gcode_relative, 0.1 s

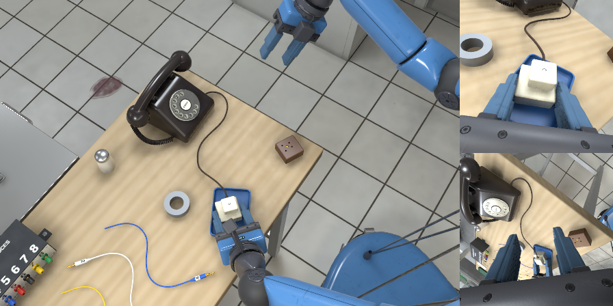R 555 -216 192, 31 42 -85, -75 -44 -49, 47. L 507 106 25, 60 -62 -50, -71 -70 1, 53. Camera 302 429 1104, 23 -38 -90, -89 -46 -3

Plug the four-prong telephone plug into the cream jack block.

T2 G91 G1 X-2.4 Y2.0 Z2.3
